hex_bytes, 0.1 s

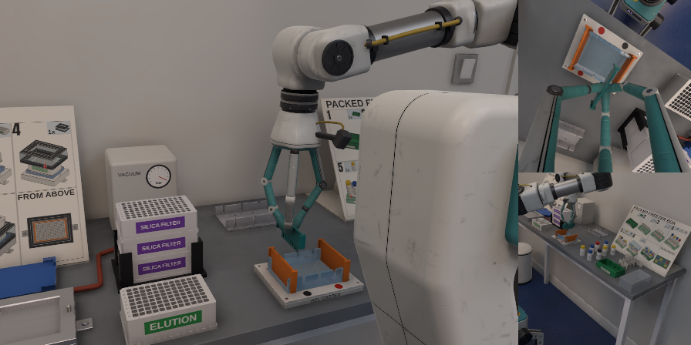R 64 317 693, -1 100 1, -92 -1 -39, 1, tips 0 -8 198, 4 4 198, -4 4 198. Camera 413, 1 30 95, 100 -4 0

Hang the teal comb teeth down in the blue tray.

81680885F8097FE800FC3800800800800800800800800800
